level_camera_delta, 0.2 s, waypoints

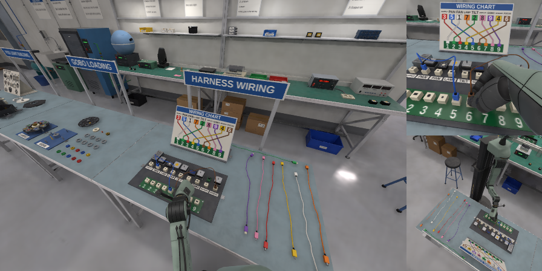R -143 731 419, -45 84 32, 56 -1 83, 0, tips 20 45 148, 22 70 151, 8 54 76, -13 52 67. Base. Head -49 39. Camera 1584, 0 63 78, 100 0 0

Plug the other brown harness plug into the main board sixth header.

R500494501500500500500t502521492i503479492m500500500r500500500 E500500
